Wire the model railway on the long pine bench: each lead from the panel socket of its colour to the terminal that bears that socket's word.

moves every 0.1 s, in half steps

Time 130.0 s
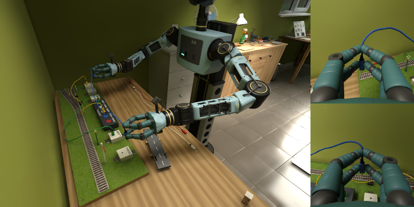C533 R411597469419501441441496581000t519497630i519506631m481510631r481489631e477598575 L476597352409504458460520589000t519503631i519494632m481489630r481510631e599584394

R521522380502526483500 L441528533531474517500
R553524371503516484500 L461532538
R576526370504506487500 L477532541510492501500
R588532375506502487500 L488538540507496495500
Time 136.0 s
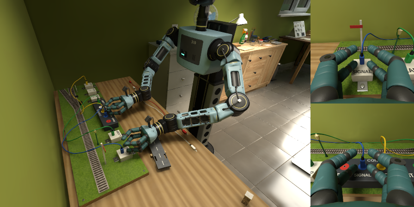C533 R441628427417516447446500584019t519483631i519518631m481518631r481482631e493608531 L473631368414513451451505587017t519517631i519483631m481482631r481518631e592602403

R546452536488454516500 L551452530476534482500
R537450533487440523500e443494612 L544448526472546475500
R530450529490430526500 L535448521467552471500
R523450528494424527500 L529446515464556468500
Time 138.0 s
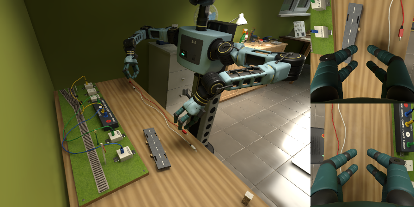C533 R461616504506585448416476451018t519483631i519517631m481517631r481483631e480565605 L531617384463593504581530550017t519517631i519483631m481483631r481517631e625554399

R510554621582514517500 L577552515482504442500
R509570607580516512500 L569566513488502444500
R506594586574514504500 L554592511497498449500
R505608563562512499500 L542606508503496457500
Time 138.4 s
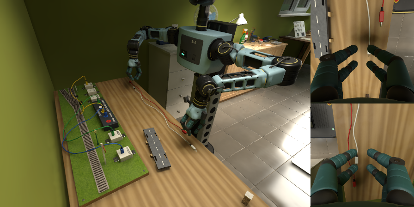C533 R462628521499599485414491450018t519483631i519517631m481517631r481483631e479565604 L542628386491600499587509548017t519517631i519483631m481483631r481517631e622558397

R502588540545508497500 L526588504504496471500
R501552523525504499500 L514552505
hold
hold
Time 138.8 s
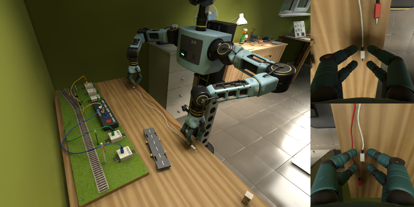C533 R462637525500600500413500452018t519483631i519517631m481517631r481483631e476568599 L544637386500600500587500549017t519517631i519483631m481483631r481517631e618564395

L503500503
hold
hold
hold
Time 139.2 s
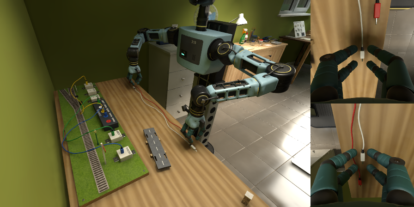C533 R462637525500600500413500452018t519483631i519517631m481517631r481483631e476568599 L544637386500600500587500549017t519517631i519483631m481483631r481517631e618564395

R500500500
L503500500
hold
hold
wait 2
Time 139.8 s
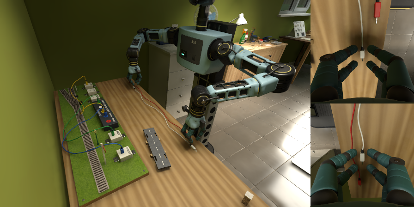C533 R462637524500600500413500452018t519483631i519517631m481517631r481483631e476568599 L544637386500600500587500549017t519517631i519483631m481483631r481517631e618564395

R501520499 L500520503500498500500
R503540497500502500500e494508489 L500540503500496500500
R503552497e492510485 L500550503
R501550499 L499548501
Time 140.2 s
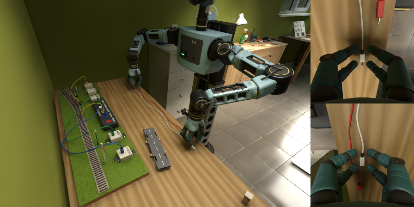C533 R462643524500600500412500452018t519483631i519517631m481517631r481483631e475569597 L544643386500600500586500551017t519517631i519483631m481483631r481517631e617566395

R503542500 L500542503
R501534501 L501534501
R501522501 L501522501
hold
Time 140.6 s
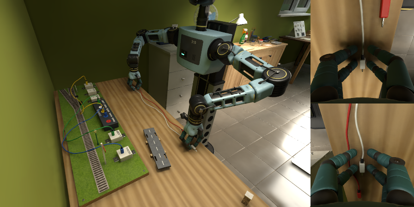C533 R462648524500600500412500452018t519483631i519517631m481517631r481483631e474571596 L544648386500600501586500551017t519517631i519483631m481483631r481517631e616569395

L501504501
hold
hold
Rt500504500i500496500m500495500r500505500 Lt500496500i500505500m500506500r500495500
hold
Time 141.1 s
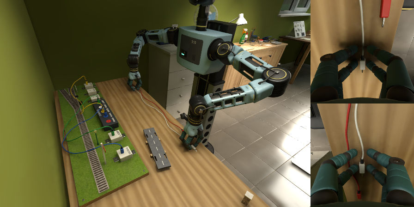C533 R462648524500600500412500452015t519485631i519515631m481515631r481485631e474571596 L544648386500600500586500551014t519515631i519485631m481485631r481515631e616569395

Rt500504500i500496500r500505500 L503500503t500495500m500506499r500495500
Rt500504500i500496500m500495500r500505500 Lt500495500i500505500m500506499r500495500
Rt500504500i500496500m500499500r500501500 Lt500496500i500505500m500501500r500501500
Rt500504501i500496501m500500499r500500499 Lt500495500i500505500r500501500
